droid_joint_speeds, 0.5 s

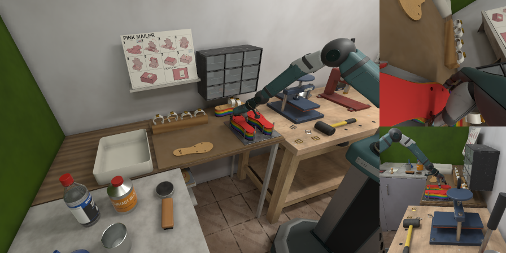R joints 70 47 93 -3 -37, 282 -626 977, -27 -32 -91, 76 -66 0, 54, tips 14 -1 125, 15 93 126, 6 45 63. Torso joints 731. Base. Camera 889 209 1581, -26 -80 -54, -93 35 -6

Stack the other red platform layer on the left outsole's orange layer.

[0.00, 0.00, 0.00, 0.00, 0.00, 0.28, 0.002, -0.029, -0.002, 0.000, 0.035, -0.005, 0.000, -0.002, 0.011, 0.000, 0.000, 0.000, 0.000]
